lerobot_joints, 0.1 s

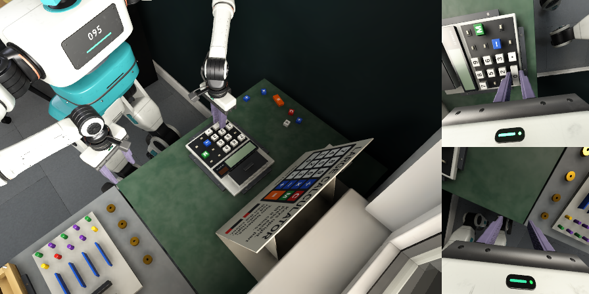R joints 94 61 -100 135 -93 84 -106, 320 -220 87, 0 0 -100, 0 -100 0, 70. L joints 95 29 -109 95 -87 73 -41, 468 121 39, 0 0 -100, -96 29 0, 22. Torso joints 293. Base. Camera 830 -403 905, -30 43 -85, 85 52 -3
{"right_j1.pos": 94.4, "right_j2.pos": 60.7, "right_j3.pos": -99.9, "right_j4.pos": 135.0, "right_j5.pos": -93.0, "right_j6.pos": 84.0, "right_j7.pos": -105.9, "right_grip.pos": 55, "left_j1.pos": 94.7, "left_j2.pos": 28.9, "left_j3.pos": -109.0, "left_j4.pos": 95.4, "left_j5.pos": -87.4, "left_j6.pos": 72.7, "left_j7.pos": -41.3, "left_grip.pos": 18, "t1.pos": 293.4, "forward.pos": 0.0, "left.pos": 0.0, "turn_left.pos": 0.0}

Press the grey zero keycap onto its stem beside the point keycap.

{"right_j1.pos": 94.4, "right_j2.pos": 60.8, "right_j3.pos": -99.9, "right_j4.pos": 135.0, "right_j5.pos": -92.9, "right_j6.pos": 84.1, "right_j7.pos": -105.9, "right_grip.pos": 55, "left_j1.pos": 94.8, "left_j2.pos": 28.8, "left_j3.pos": -109.0, "left_j4.pos": 95.3, "left_j5.pos": -87.2, "left_j6.pos": 73.0, "left_j7.pos": -41.4, "left_grip.pos": 26, "t1.pos": 293.2, "forward.pos": -0.1, "left.pos": -0.1, "turn_left.pos": 0.0}
